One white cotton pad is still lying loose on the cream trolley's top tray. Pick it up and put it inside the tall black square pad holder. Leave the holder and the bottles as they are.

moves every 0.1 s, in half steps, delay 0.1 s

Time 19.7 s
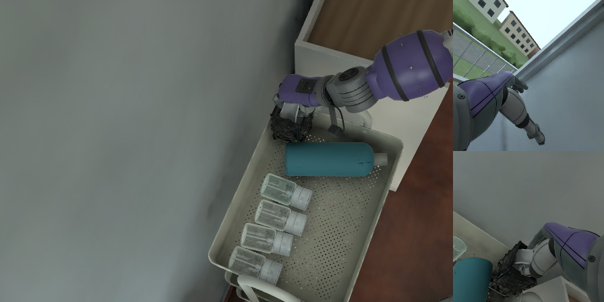C567 R502782388487598513410483541019t515523624i515570625m507544574r490540566e598706381 L506667216412515544544493590096t515512623i521394624m504394625r487393622e585730223

R497492500t500495500i500505500
R500492500t500497500i499502500
R500492500t500495500i499505500
R503492500t500498500i500502500
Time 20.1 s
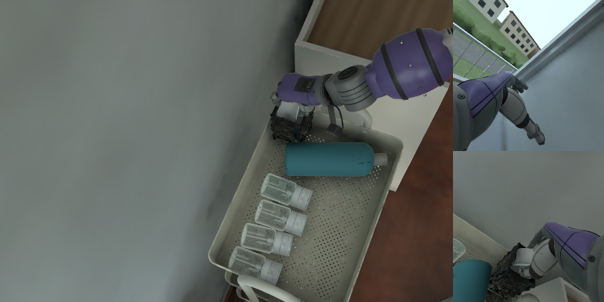C567 R501780388487598513410483541025t515519624i515575625m507544574r490540566e598705381 L506667216412515544544493590096t515512623i521394624m504394625r487393622e584730223

R503492500t500495500i500505500
R503494500t500498500i500502500
Rt500494500i500506500
R501498498t500498500i500502500
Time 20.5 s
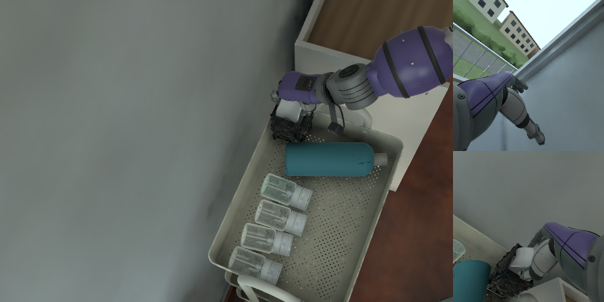C567 R502779388487598513410483541031t515515624i515579625m506544574r490540566e598704381 L506667216412515544544493590096t515512623i521394624m504394625r487393622e585730223

R504498498t500494500i500506500
R508498496t500494500
R507500497t500496500
hold
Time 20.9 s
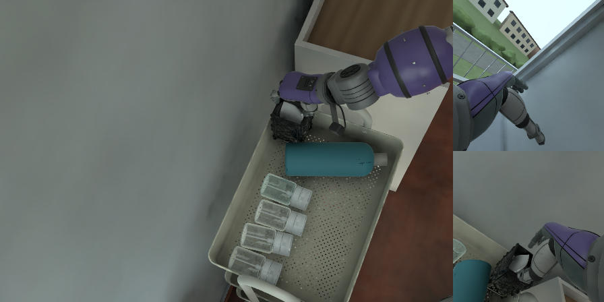C567 R502778387487598513410483541039t515510624i515584625m506544574r490540566e599704381 L506667216412515544544493590096t515512623i521394624m504394625r487393622e585730223

R500500500
hold
hold
hold
R500486500t500499500i500501500
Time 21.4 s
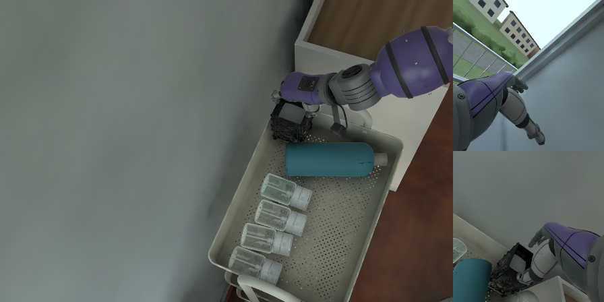C567 R503778387487598513410483541041t515508624i515585625m506544574r490540566e599704381 L506667216412515544544493590096t515512623i521394624m504394625r487393622e585730223

R501470498t500498500i500502500
R511454491t500496500i500504500
R523446482t500498500i500502500
R538438470t500495500i500505500
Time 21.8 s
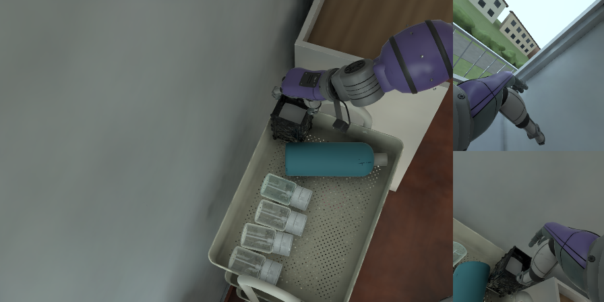C567 R504772386487598513410483541045t515506624i515588625m506544574r490540566e601702383 L505667216412515544544493590096t515512623i521394624m504394625r487393622e585730223

R545432463t500498500i500502500e549474503
R544438465t500494500i500505500e547484499
R538446470501502498500t500497500i500502500e546504490
R530460477t500496500i500504500e540512489
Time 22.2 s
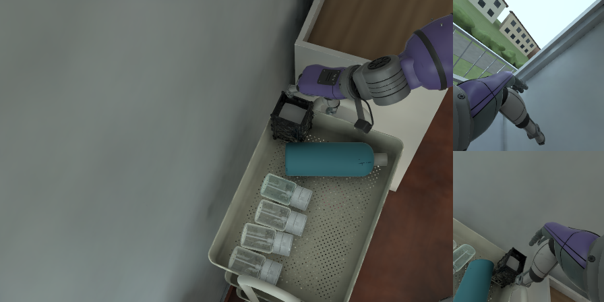C567 R513758379487598513410483541051t515501624i515592626m506544574r490540566e611697383 L506667216412514544544493590096t515512623i521394624m504394625r487393622e585730223

R519472484500500500500e524512490
R508486491e516512491
R502496497e502506497
hold
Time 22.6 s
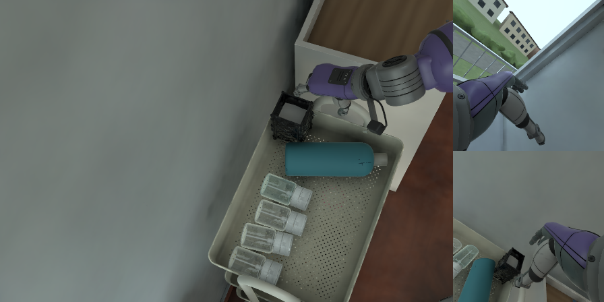C567 R517754376487598513411483541056t515499624i515595625m506544574r490540566e617701381 L505668216412515544544493590096t515512623i521394624m504394625r487393622e584731223

hold
hold
hold
hold
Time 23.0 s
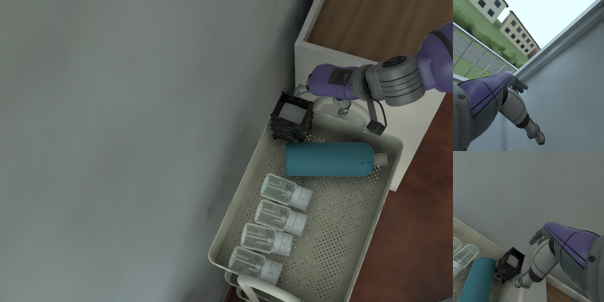C567 R517753376487598513411483541056t515499624i515595625m506544574r490540566e617700381 L506667216412515544544493590096t515512623i521394624m504394625r487393622e585730223

hold
hold
hold
hold
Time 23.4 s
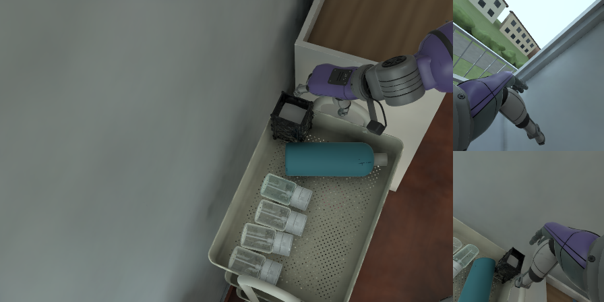C567 R516753376487598513411483541056t515499624i515595625m506544574r490540566e617700381 L506667216412515544544493590096t515512623i521394624m504394625r487393622e585730223

hold
hold
hold
hold
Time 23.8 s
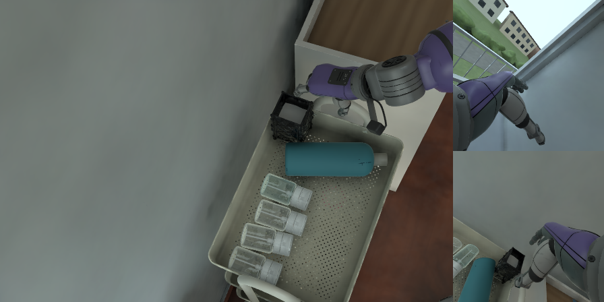C567 R516753376487598513411483541056t515499624i515595625m506544574r490540566e617700381 L506667216412515544544493590096t515512623i521394624m504394625r487393622e585730223

done
